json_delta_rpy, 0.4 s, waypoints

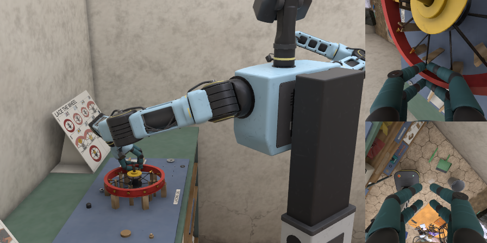R 332 -340 333, 0 0 -100, 1 -100 0, 13, tips 19 -14 131, 19 15 131, -19 15 131, -19 -14 131. L 518 249 86, -13 -56 -82, 38 73 -56, 0, tips 19 7 130, 19 -8 130, -19 -6 128, -19 5 128. Base. Camera -688 904 683, 77 -56 -30, -59 -81 -2

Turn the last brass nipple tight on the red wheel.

{"right": {"position": {"x": 0.5, "y": 0.1, "z": 0.0}, "rotation": {"roll": 0.0, "pitch": -0.1, "yaw": 0.0}, "thumb": {"thumb_x": 0.1, "thumb_y": 0.7, "thumb_z": 0.0}, "index": {"index_x": 0.0, "index_y": -0.4, "index_z": 0.0}, "middle": {"middle_x": 0.0, "middle_y": -0.8, "middle_z": -0.1}}, "left": {"position": {"x": 0.2, "y": -0.2, "z": -0.5}, "rotation": {"roll": 1.6, "pitch": -1.7, "yaw": -0.7}, "thumb": {"thumb_x": 0.0, "thumb_y": -8.0, "thumb_z": -4.0}, "index": {"index_x": 0.0, "index_y": 15.0, "index_z": -7.0}, "middle": {"middle_x": 0.0, "middle_y": 12.0, "middle_z": -6.0}, "ring": {"ring_x": 0.0, "ring_y": -12.0, "ring_z": -6.0}}}
